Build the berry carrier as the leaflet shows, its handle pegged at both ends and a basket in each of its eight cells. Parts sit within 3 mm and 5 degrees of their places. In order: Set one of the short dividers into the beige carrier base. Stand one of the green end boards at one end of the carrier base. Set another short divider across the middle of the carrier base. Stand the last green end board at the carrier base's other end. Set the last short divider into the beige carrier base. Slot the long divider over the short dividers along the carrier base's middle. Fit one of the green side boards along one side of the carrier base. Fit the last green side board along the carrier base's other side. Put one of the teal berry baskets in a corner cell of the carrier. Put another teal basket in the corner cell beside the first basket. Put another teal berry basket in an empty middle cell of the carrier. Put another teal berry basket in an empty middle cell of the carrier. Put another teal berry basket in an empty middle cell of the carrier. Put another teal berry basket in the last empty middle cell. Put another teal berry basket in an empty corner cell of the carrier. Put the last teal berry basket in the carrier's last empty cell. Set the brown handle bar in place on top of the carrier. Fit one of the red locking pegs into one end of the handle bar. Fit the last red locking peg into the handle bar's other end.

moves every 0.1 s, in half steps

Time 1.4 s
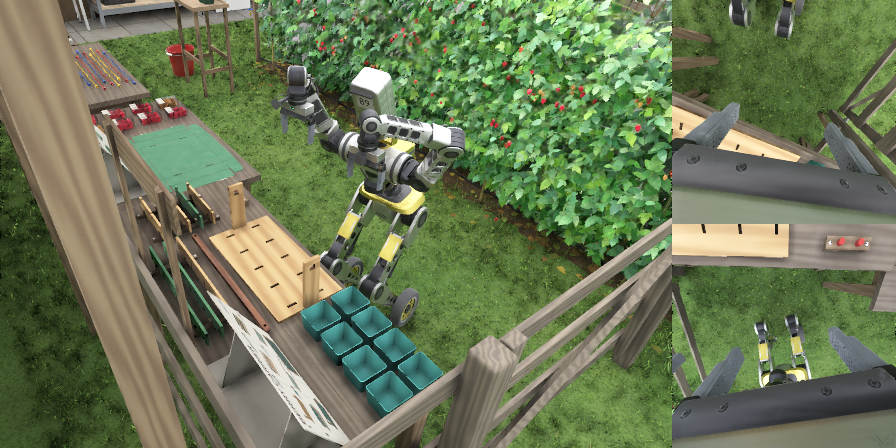C538 R471703632500600500423500563110e472683695 L529722591500600500578500437110e597687601

hold
R500498500 L500498500
R500490500e500490500 L500490500e500490500
R500480500e500480500 L500480500e500480500
R500472500e498470501 L500472500e500470500
R500464500e500462500 L500464500e500464500
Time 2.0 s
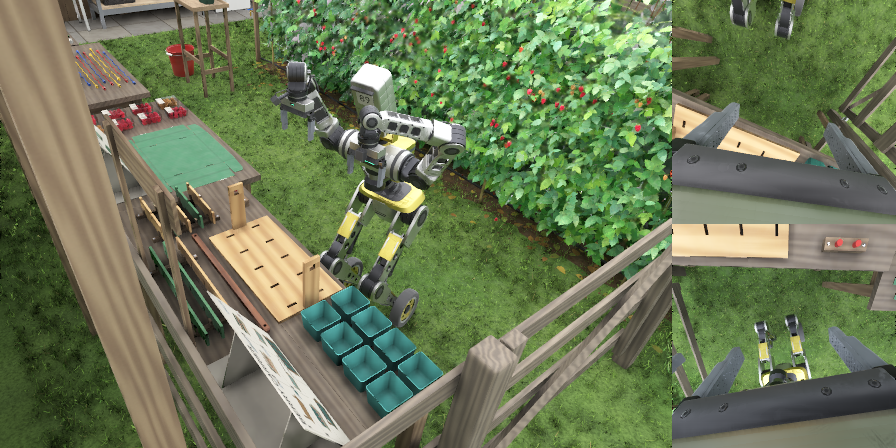C538 R471700632500600500423500563110e472679695 L529718591500600500578500437110e597683601

R500456500e502460499 L500456500e500458500
R500448500e509456496 L500450500e497458502
R500452500e510456497 L500452500e497458502
R500458500e504458499 L500458500e500460500
R500460500e500460500 L500460500e500460500
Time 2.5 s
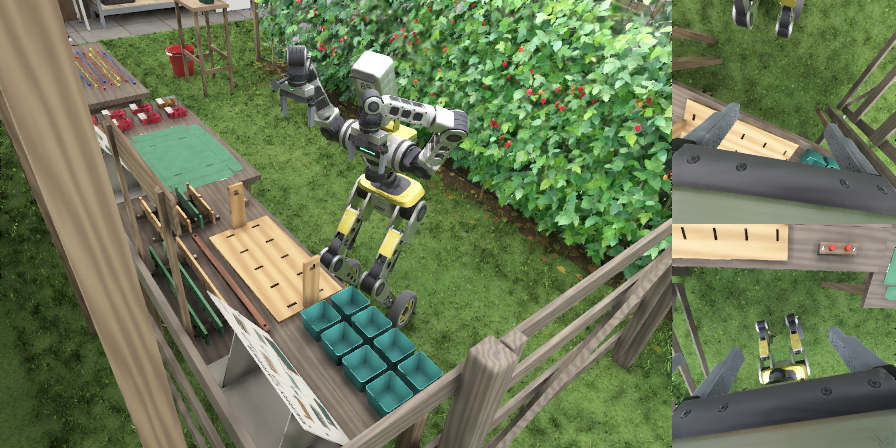C538 R471686632500600500423500563110e474667694 L529705591500600500578500437110e597672602

R500460500e500460500 L500460500e500460500
R500462500e496462501 L500462500e502460499
R500462500e497460500 L500462500e500460500
R500462500e497462500 L500462500e500460500
R500460500e503460500 L500460500e500460500
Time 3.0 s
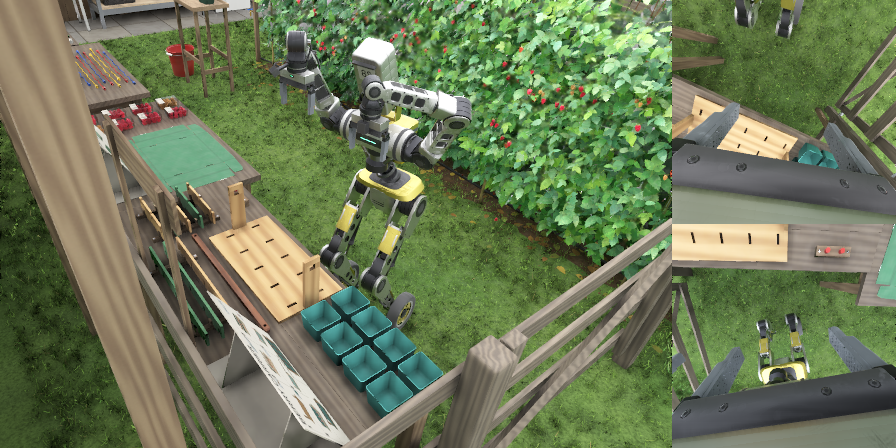C538 R471675632500600500423500563110e473656694 L529694591500600500578500437110e597661602

R500460500e500460500 L500460500e500462500
R500458500e502460499 L500460500e500460500
R500462500e497460500 L500462500e500460500
R500462500e498460501 L500460500e500460500
R500460500e500460500 L500458500e500460500
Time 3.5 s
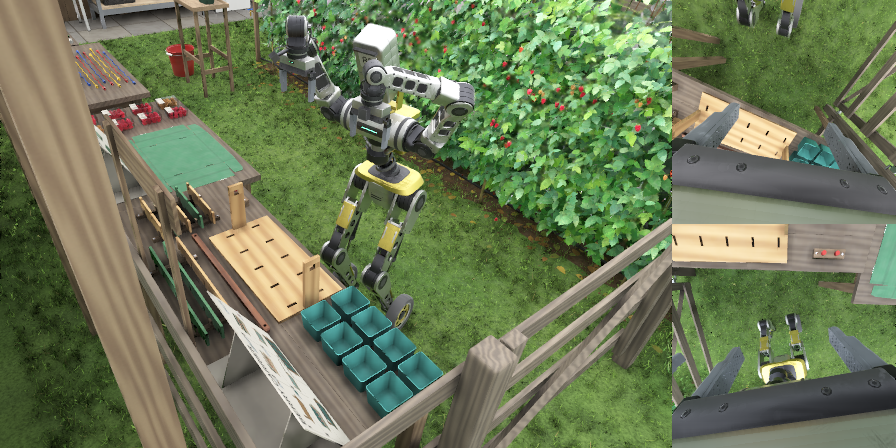C538 R471664632500600500423500563110e473645694 L529682591500600500578500437110e597649602

R500458500e502460499 L500460500e500460500
R500460500e500460500 L500462500e500460500
R500460500e500460500 L500460500e500460500
R500460500e500460500 L500460500e500460500
R500462500e497462500 L500462500e500460500
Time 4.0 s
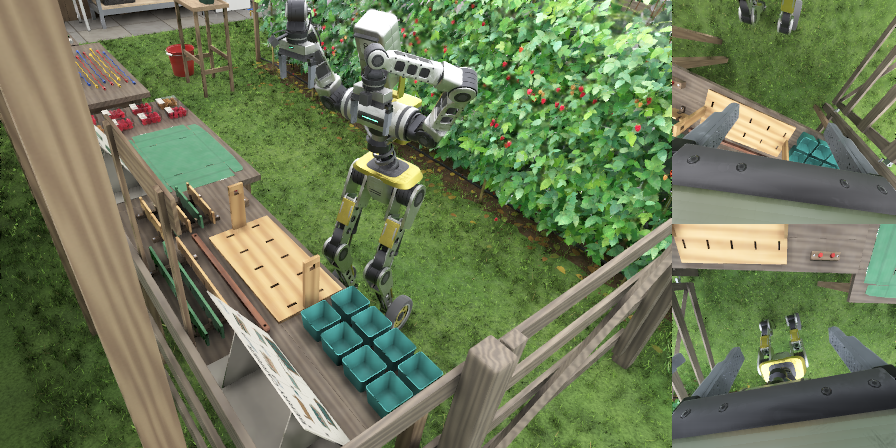C538 R471653632500600500423500563110e473634694 L529671591500600500578500437110e597638602

R500462500e498460501 L500462500e500460500
R500462500e497460500 L500460500e500460500
R500464500e494462502 L500464500e502462499
R500474500e492464506 L500474500e505464496
R500484500e494476505 L500484500e503476498
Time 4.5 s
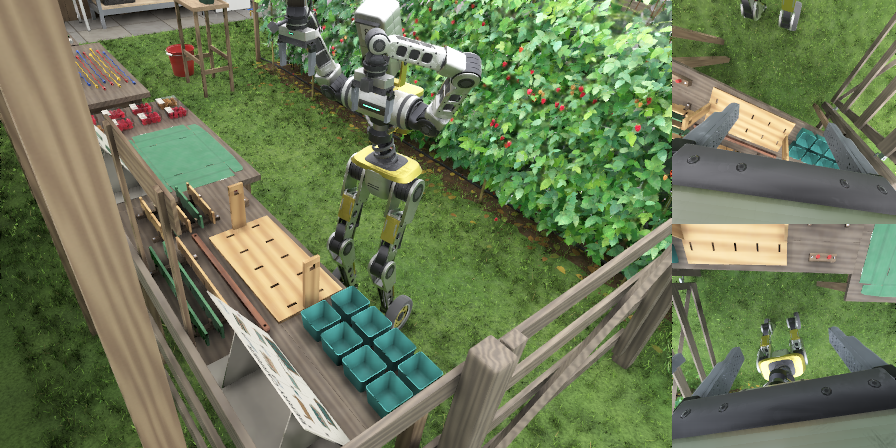C538 R471643632500600500423500563110e472623695 L529661591500600500578500437110e597627601

R500492500e498490501
hold
hold
hold
hold
R492512506500506500500
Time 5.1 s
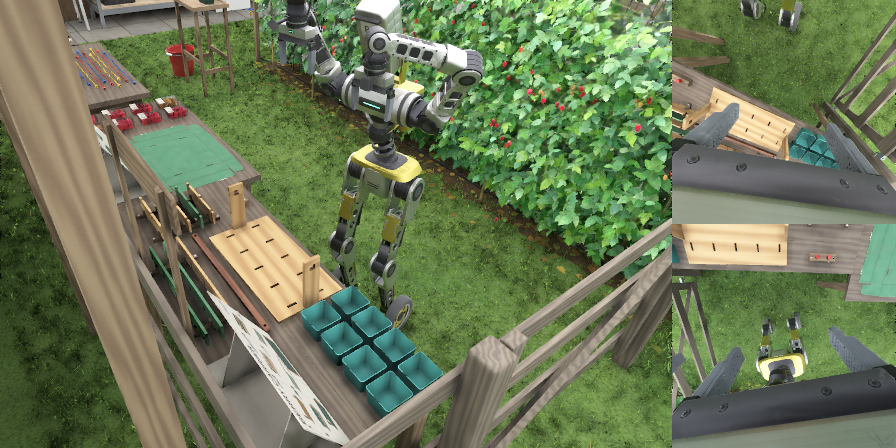C538 R471642632500600500423500563110e472622695 L529661591500600500578500437110e597626601

R482528513500514500500
R471544521500524500500
R465554526500532500500
R462556526500536500500
R464554525500536500500e460520537
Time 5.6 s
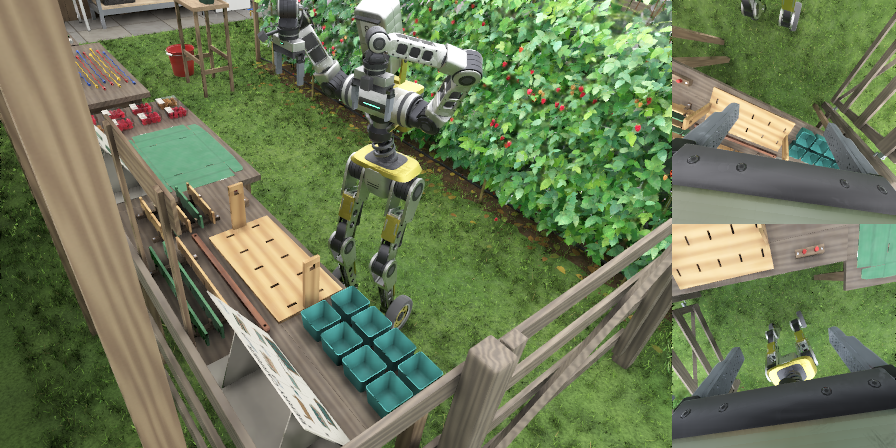C538 R463655637500600500440500580110e464624705 L529661591500600500578500437110e597626601

R466552525500536500500e454528532
R465552523500538500500e458528531
R468550524500538500500e461530529
R470548523500536500500e466528528
R470546523500536500500e470526527
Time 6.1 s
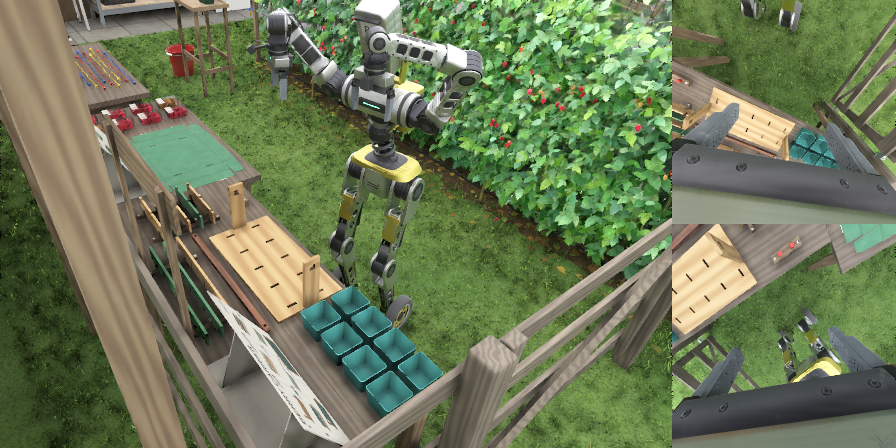C538 R454669644500600500472500596110e453631714 L529661591500600500578500437110e597626601

R468546521500538500500e469530525
R470546520500538500500
R471546521500536500500e475530524
R471546521500536500500e472534523
R471546521500536500500e477532522
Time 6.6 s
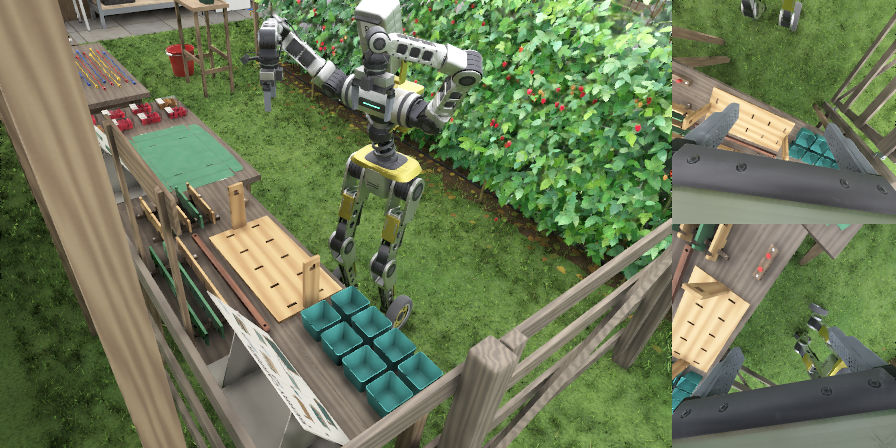C538 R446682650500600500508500600110e446640721 L529661591500600500578500437110e597626601

R470546523500536500500e477536522
R470546523500538500500e478536524
R468548521500538500500
R468548521500536500500e482534523
R470550523500536500500e480544523
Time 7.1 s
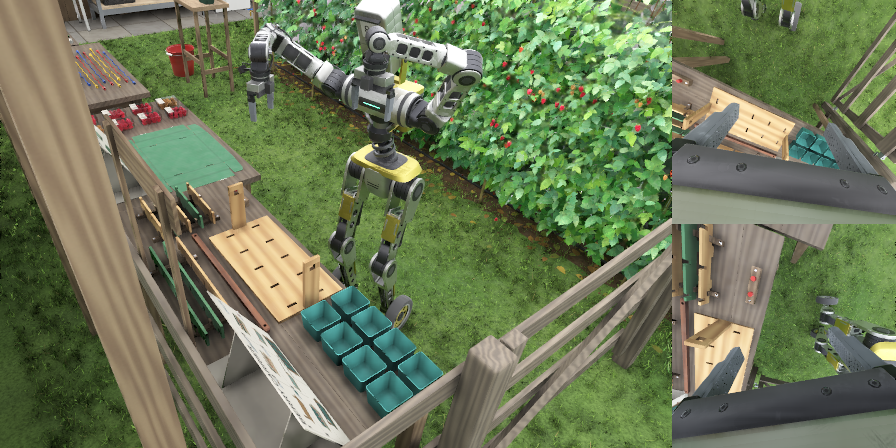C538 R437695656500600500542500591110e440649728 L529661591500600500578500437110e597626601

R468552524500536500500e485538524
R466554525500536500500e489536526
R465554526500536500500e486546525
R463556527500536500500e488548524
R463556525501534502500e490546523
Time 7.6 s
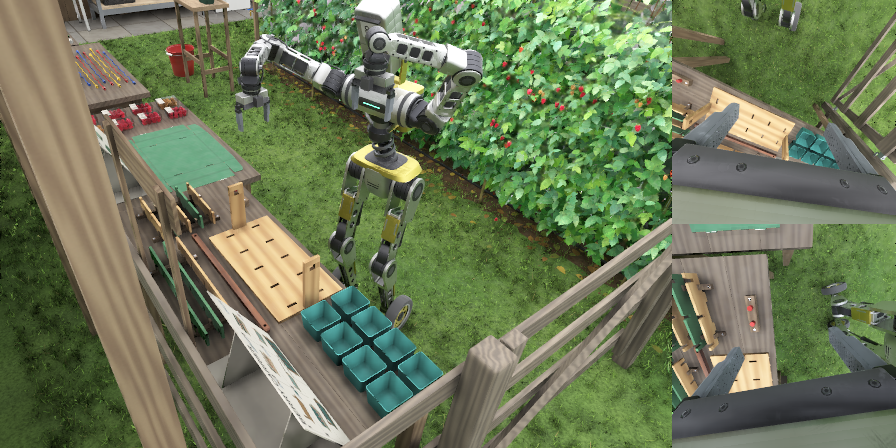C538 R428711663500600500571500570110e436662735 L529661591500600500578500437110e597626601

R471544521501524502500
R481530514500516500500
R490516507
R497504502500502500500
hold
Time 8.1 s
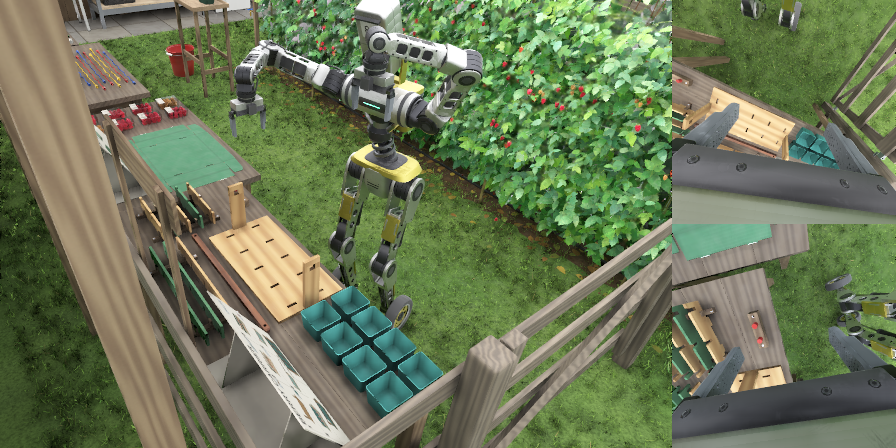C538 R423718667500600500580500560110e435667738 L529661591500600500578500437110e597626601

hold
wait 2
L498500501501500502500
L494502505504500505500
L486506508506498508500
L478508514510498510500
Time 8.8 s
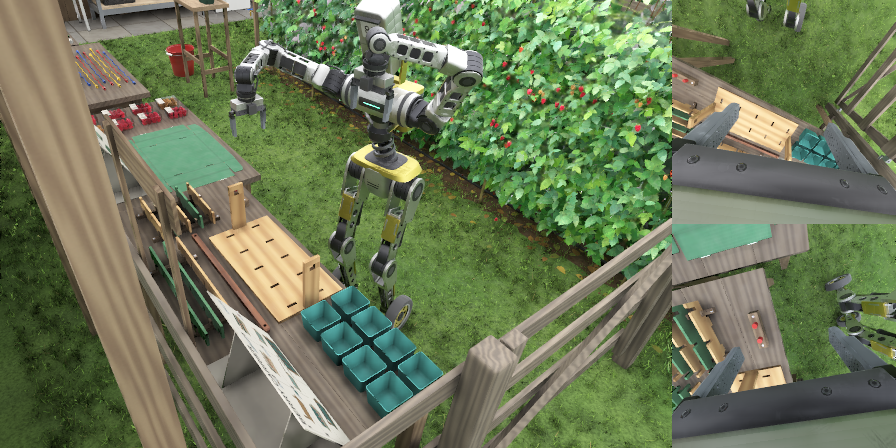C538 R423718667500600500580500560110e435667738 L527661592497600502578504437110e598627600

L472508519515498514500
L466508525519496518500
L460506530522494523500e508512487
L455502536527492527500e509514486
L450496540533488528500e508518481
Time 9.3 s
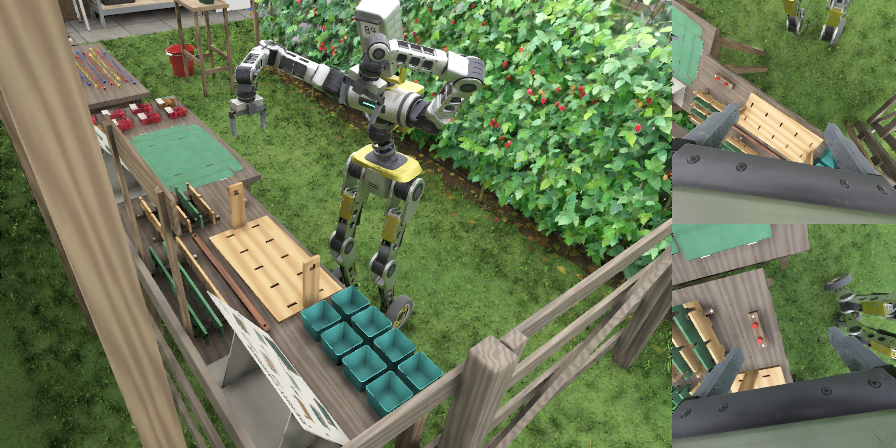C538 R423718667500600500580500560110e435667738 L517663600477595521577531445110e599630597

L448488541537486530500e510522477
L447478542544484532500e512524476
L447468542549480533500
L447456539555476531500
L450444530560472527500
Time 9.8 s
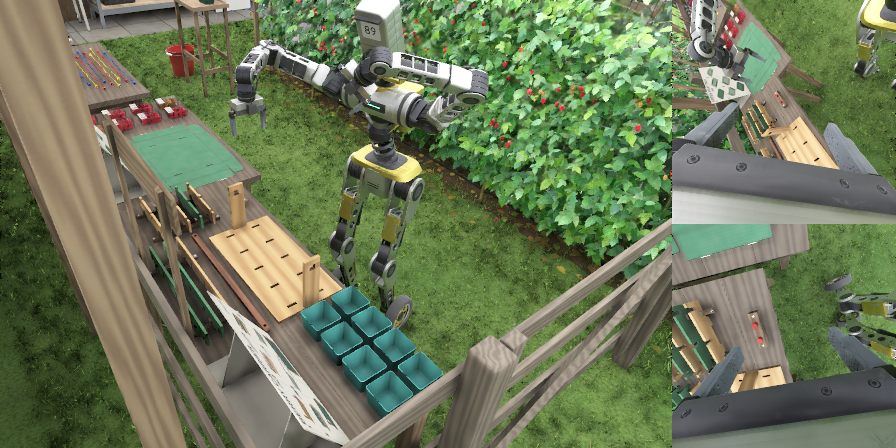C538 R423718667500600500580500560110e435667738 L502656612446568551570569481110e601637590

L453434517565470527500
L458426504572468526500
L465422483577464523500
L471424461580462518500
L478428444585462514500
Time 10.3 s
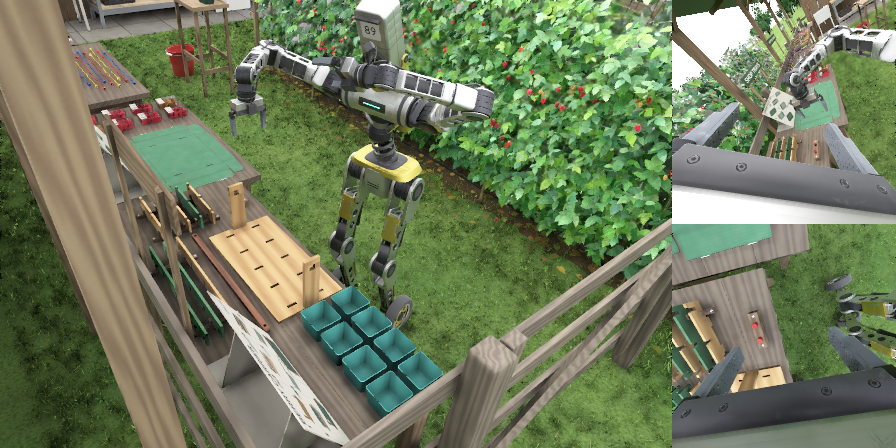C538 R423718667500600500580500560110e435667738 L491636610418513556548570553110e606647583

L487438422588460512500
L494456402590458508500
L502476389592458504500
L509500378594460500500
L519526374595460497500
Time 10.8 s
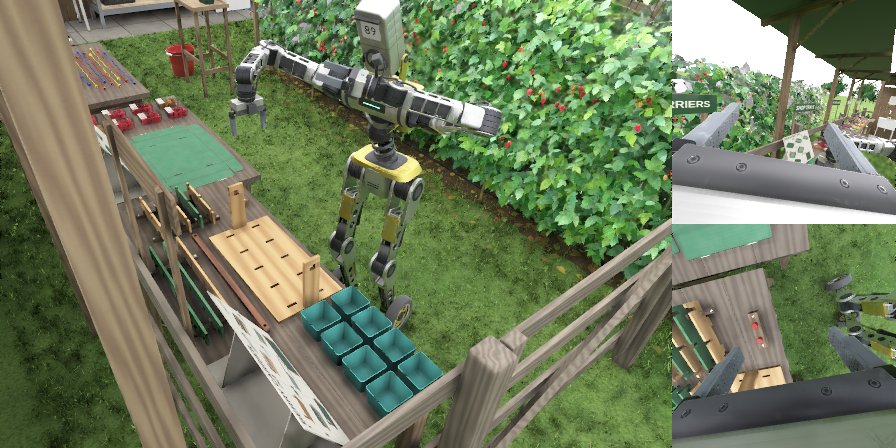C538 R423718667500600500580500560110e435667738 L490626583404476513514498599110e613658579

L528554377595458494500e529542496
L540576386593458491500e530542497
L546600398592460486500e530540500
L554618415591460485500e530538503
R500502500 L561630435586460481500e529534506
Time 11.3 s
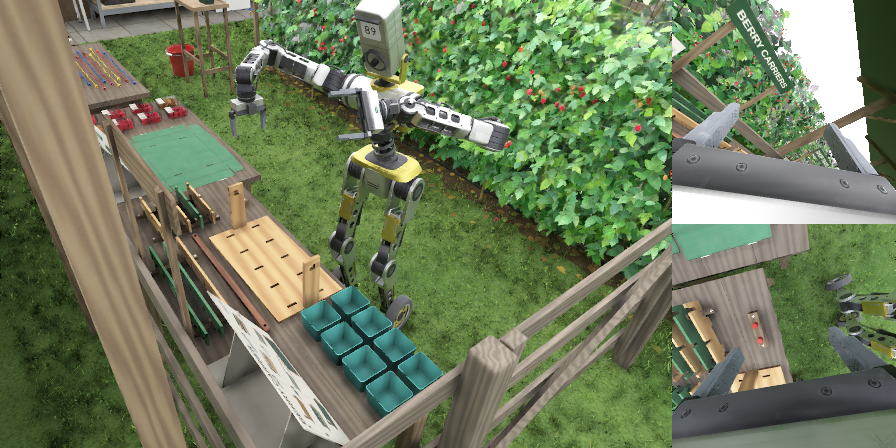C538 R423718667500600500580500560110e435667738 L500646555407496464479427565110e621670579

L569636456580462478500e529530509
L576640478577462476500e527528510
L582636499573464473500e528528511
L588630517569466471500
L588620532563466468500
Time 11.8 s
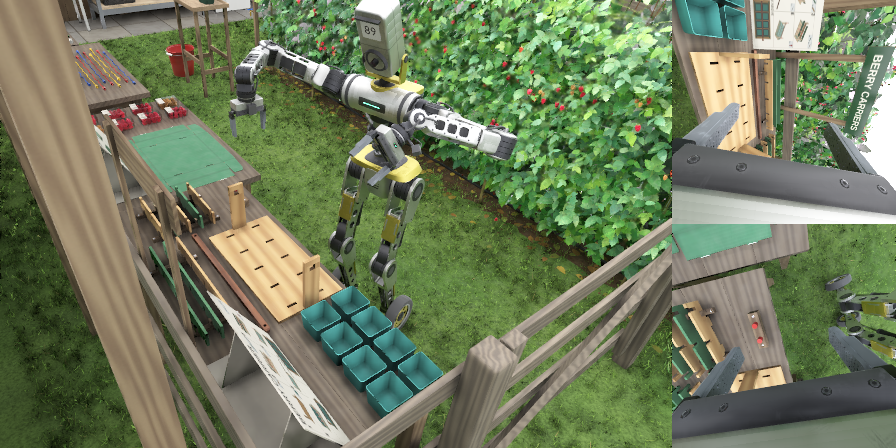C538 R423718667500600500580500560110e435667738 L523687549432554451448417481110e630678582

L589606543558470467500
L591592552553472468500
L589578556548474467500
L586564558541478467500
L580552558536482468500
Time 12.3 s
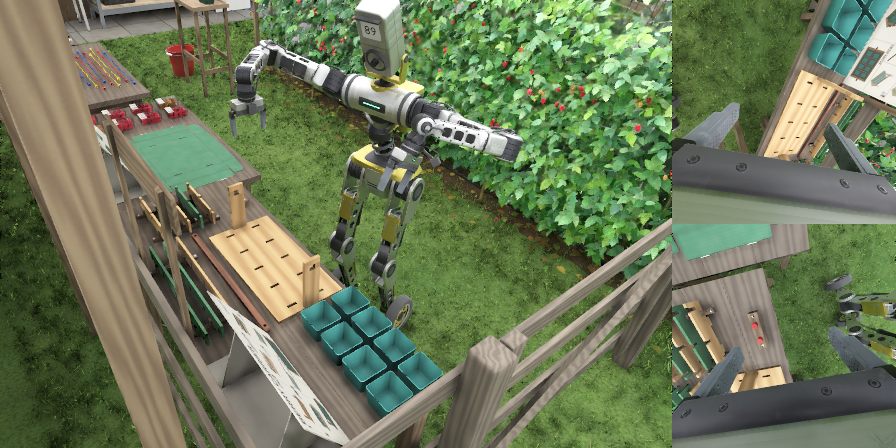C538 R423718667500600500580500560110e435667738 L548711563465590473440456433110e637681587

L575540554532484469500
L569530549527486473500
L559522543522488476500
L551516539519490478500
L541512532516494481500
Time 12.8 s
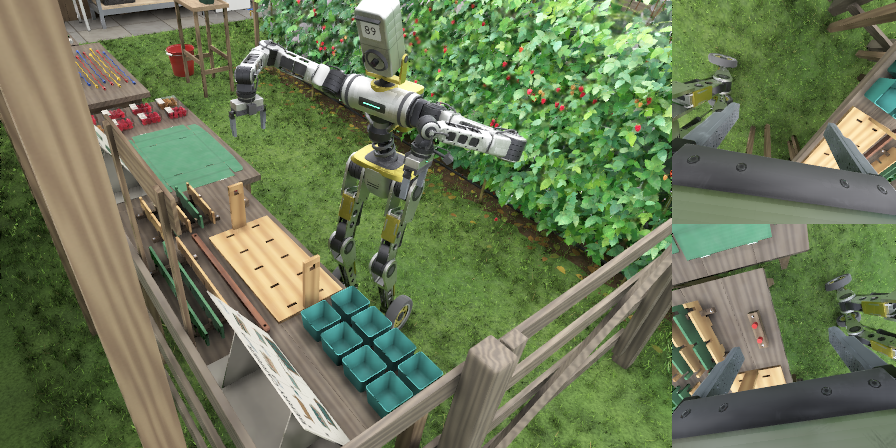C538 R423718667500600500580500560110e435667738 L567719577491599493443489419110e641683590

L532508523512496486500
L525504517507496490500
L516500511505498494500
hold
L500500500
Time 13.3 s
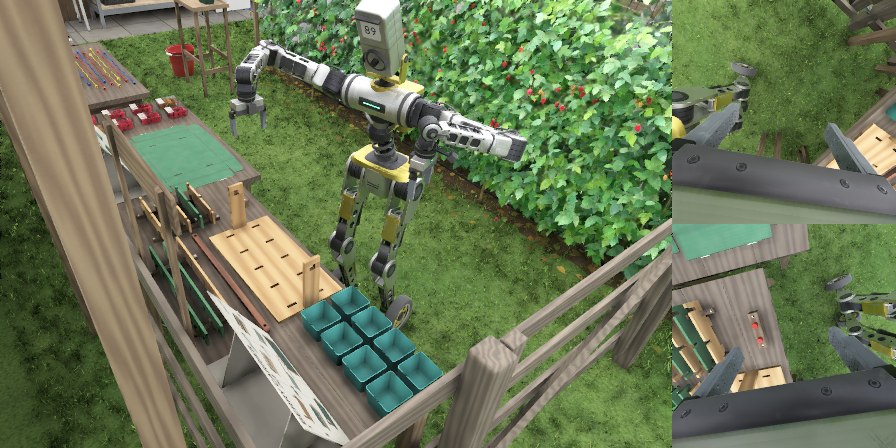C538 R423718667500600500580500560110e435667738 L572720581500600500445500417110e642684591

hold
hold
B501500502
B505500510
B513500524
R499500496 L502502499 B521501540
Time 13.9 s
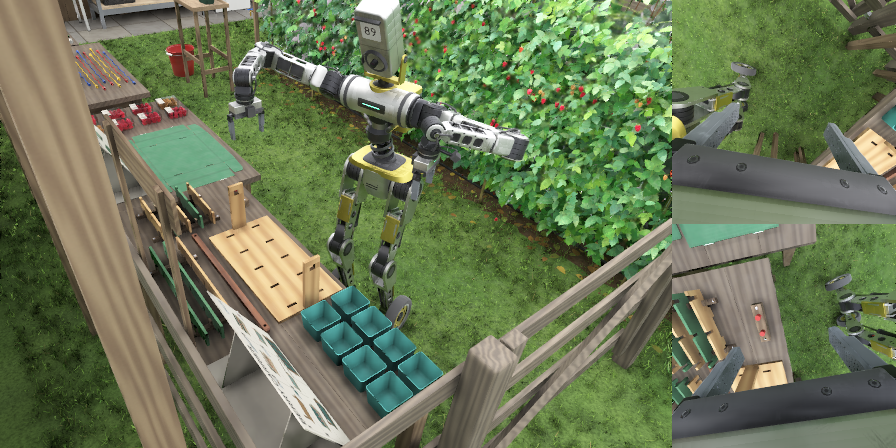C538 R422718658500600500577500564110e432667732 L576720579499600500449500414110e643684592

B527501552
L501502497500498500500 B532502561
R502500499 L500500500 B535502567
L502500499 B536502570
L502500499 B535502569
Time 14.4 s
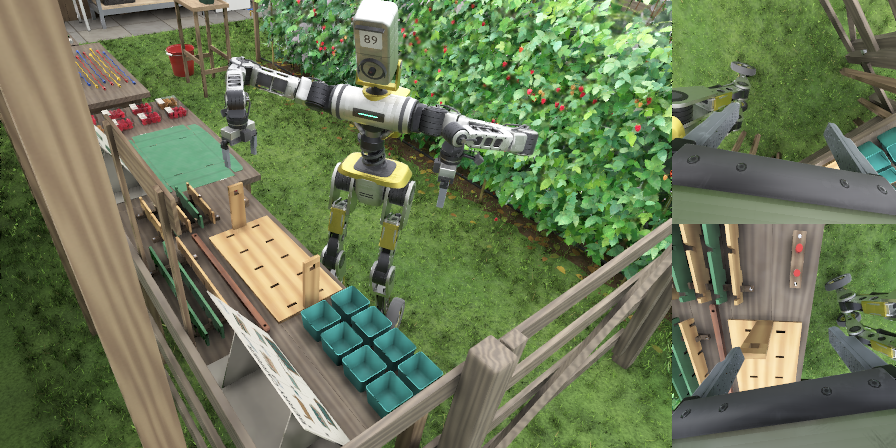C538 R424718610500600500559500581110e416667686 L592720572500600500472500404110e654684601

R500500500 B532502564
B528502555
B522502544
B515501530
R499498504 B508500515
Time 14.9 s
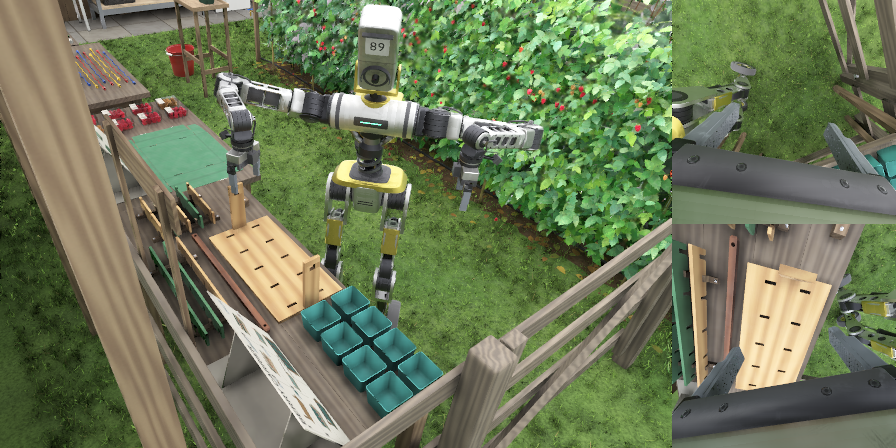C538 R433718578500600500544500590110e411667648 L605720570499600500489500401110e662684611

R497498507 L496498501 B507500504
B517500499
R500502498 B532500499
L501504494502502500500 B545500501
B551500501
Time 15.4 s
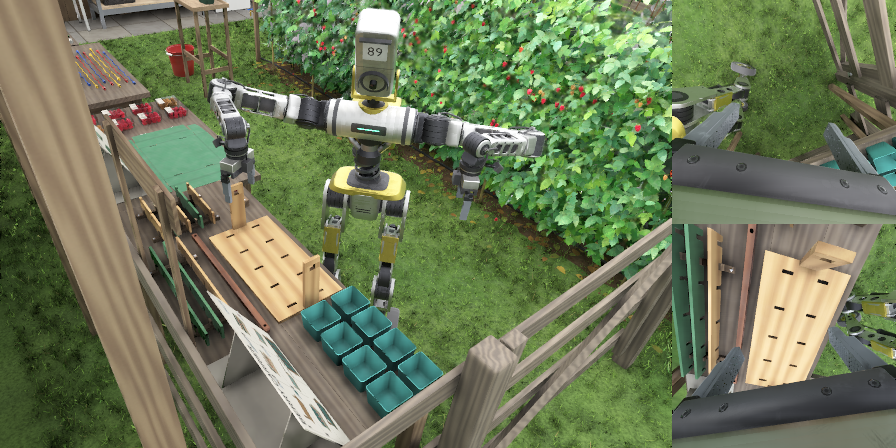C538 R430718563500600500544500590110e409667635 L602720554500600500489500401110e659684598

B549500501
B540500500
B525500500
B510500499
B505500492
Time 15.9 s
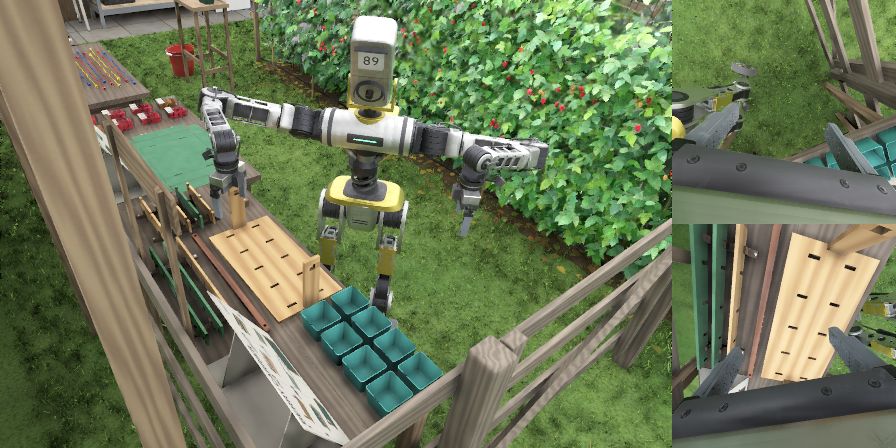C538 R426718548500600500544500590110e405667616 L598720539500600500488500401110e655684580

B511499478
L497500496 B521499463
R495504495 L495502493 B530499451
B537498441
R499500502 B541498434
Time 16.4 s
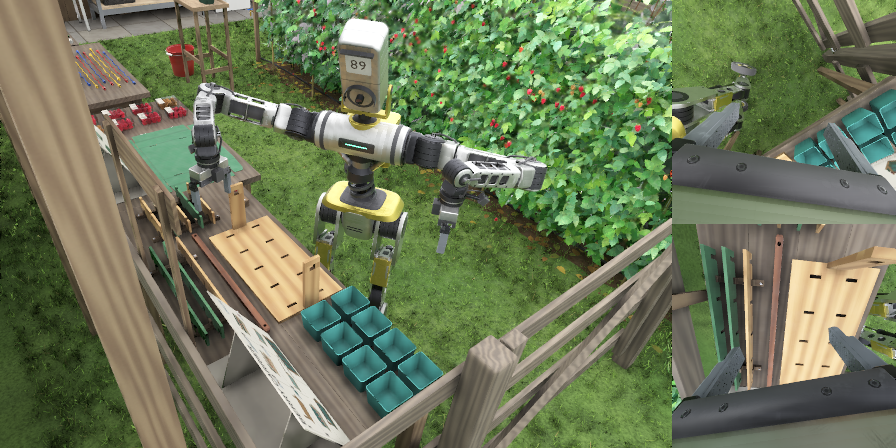C538 R410718554500600500559500581110e401667624 L577720515499600500471500404110e643684550

L497500499 B543497430
B543497429
B541497432
B537498437
B532498446
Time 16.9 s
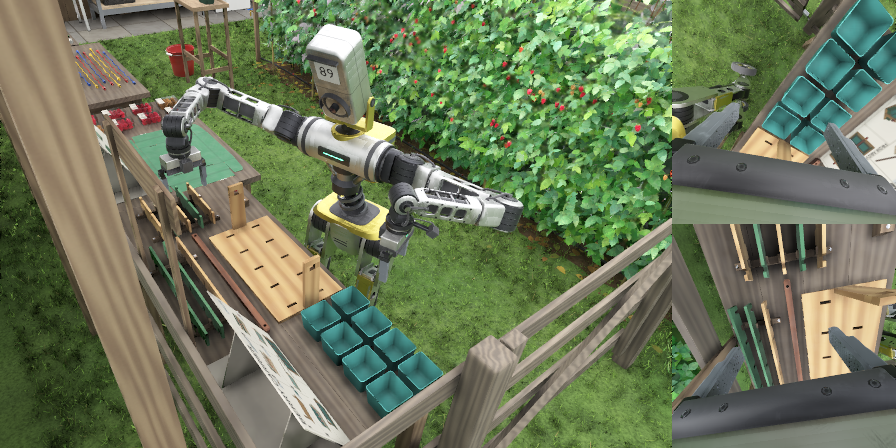C538 R387718567500600500578500563110e397667638 L539720486500600500448500415110e611684502

B526499457
R502498499 B518500470
B509500484
R504498499 L506498501
L504498502
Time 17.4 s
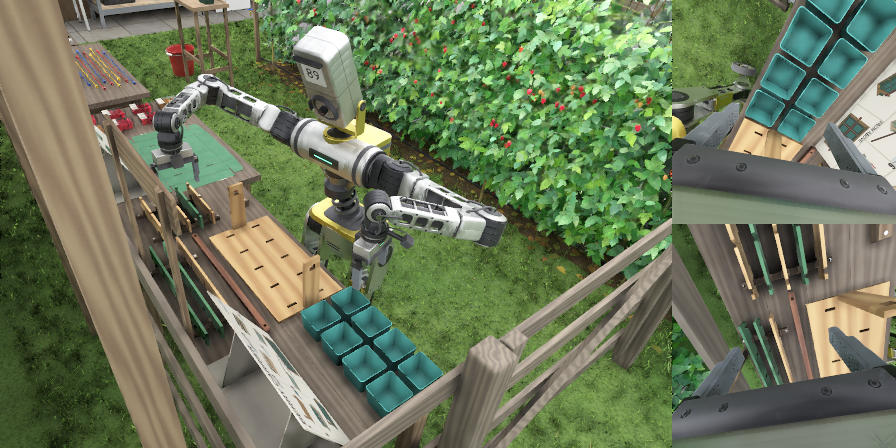C538 R381718572500600500583500556110e396667642 L527720479500600500441500419110e596684487

R500500500
hold
hold
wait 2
E497509
E488532
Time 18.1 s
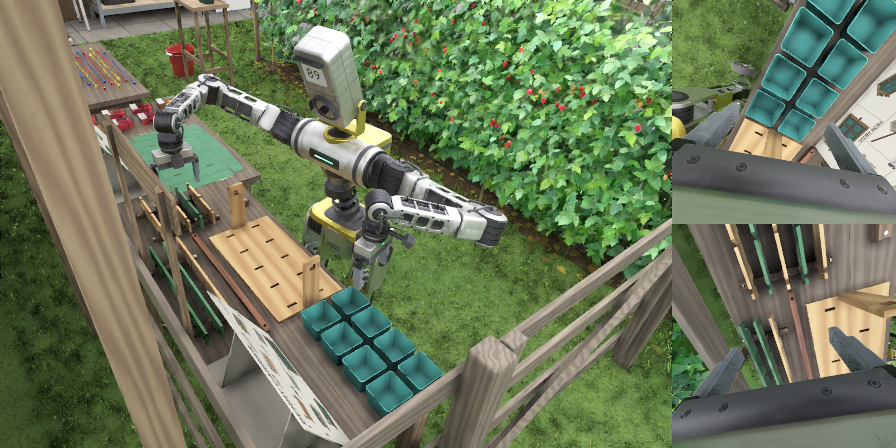C538 R381718572500600500583500556110e396667642 L527720480500600500441500419110e596684487

E475564
E465590
E462600
E467588
E478558
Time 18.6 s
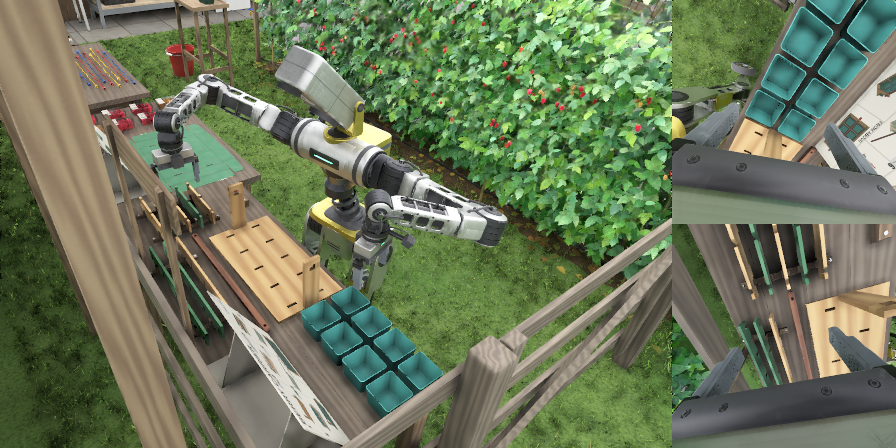C538 R381718572500600500583500556110e396667642 L527720480500600500441500419110e596684487

hold
hold
hold
hold
hold
hold
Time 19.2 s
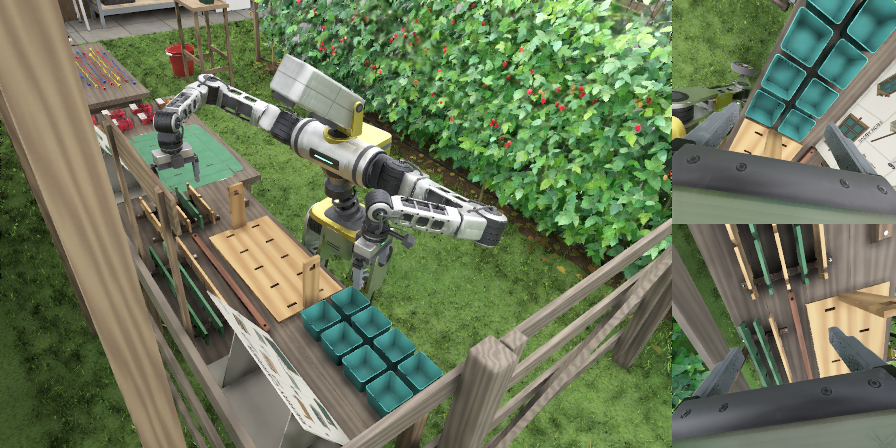C538 R381718572500600500583500556110e396667642 L527720480500600500441500419110e596684487

R501508514500500500460
R505518532500500500460
R508530553500500500460
R510540567500498500460
R509548577500498500460
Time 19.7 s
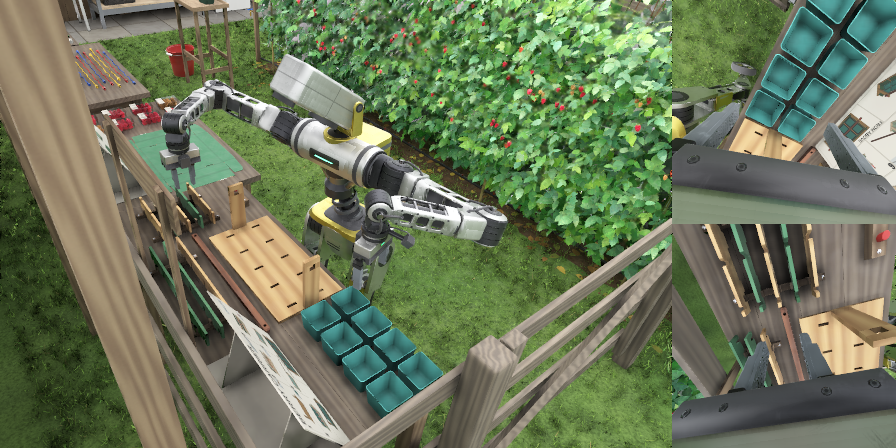C538 R383726585500600500582500557030e399676653 L527720480500600500441500419110e596684487

R510552580500498500487
R511558576
R510562573e550562559
R508568569500498500500
R508572563
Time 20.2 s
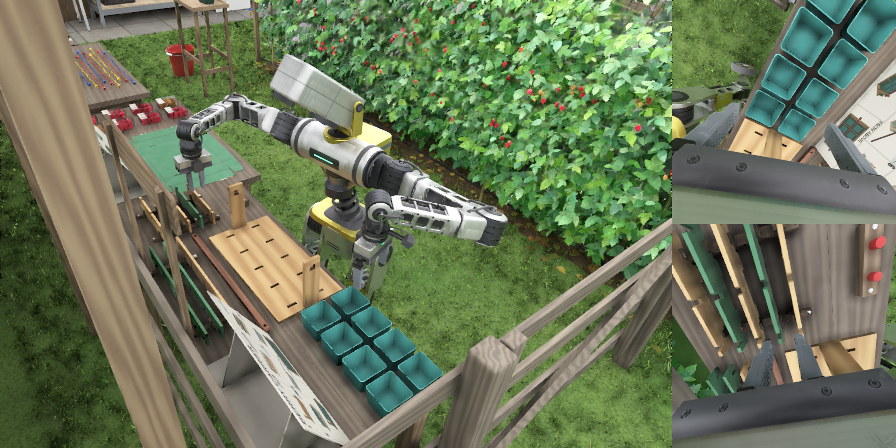C538 R386743605500600499581501558028e412695670 L527720480500600500441500419110e596684487

R508574550503498500500
R505572538e531504525
R504558521e517498514
R501538508
R499518502
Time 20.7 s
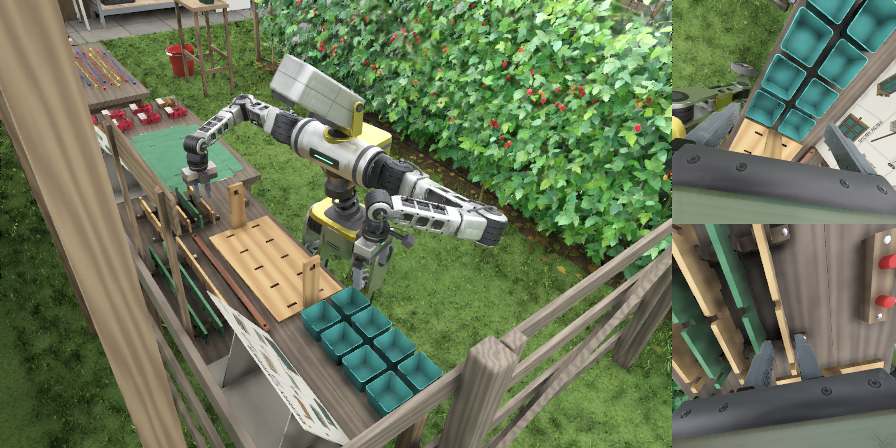C538 R387758612500600500581500559028e420698676 L527720480500600500441500419110e596684487

R500506500
hold
hold
R502516501
R500532503e497484503
R500544503e491478498
